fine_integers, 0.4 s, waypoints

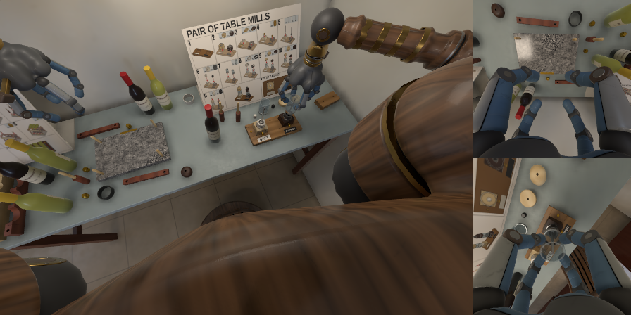R 486 -422 1036, 0 0 -100, -95 30 0, 46, tips 0 -32 178, 33 0 178, 0 34 179, -33 0 178. L 603 351 1189, 0 0 -100, -72 70 0, 76, tips 0 48 179, 48 0 179, 0 -48 179, -48 0 179. Base. Camera 90 -20 1621, 36 -13 -92, -34 -94 0
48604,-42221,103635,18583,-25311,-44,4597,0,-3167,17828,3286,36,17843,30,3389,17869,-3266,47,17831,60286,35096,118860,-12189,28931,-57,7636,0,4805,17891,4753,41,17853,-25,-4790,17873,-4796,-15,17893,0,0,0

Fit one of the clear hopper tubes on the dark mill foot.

48415,-42154,100035,18412,-25377,-76,3100,0,-2420,17523,2129,2,17356,112,2255,17444,-2176,33,17339,60242,35091,118892,-12160,28932,-36,7671,0,4812,17890,4763,39,17848,-39,-4797,17890,-4788,-33,17866,-1,40,3
